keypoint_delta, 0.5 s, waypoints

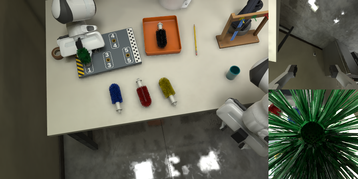R -272 956 530, 22 53 -82, -97 1 -26, 17. L 294 843 151, -34 91 -24, 66 5 -75, 70. Camera 1013, -5 93 37, 100 6 0

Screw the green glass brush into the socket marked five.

R440499462589500584620499552 L500500500
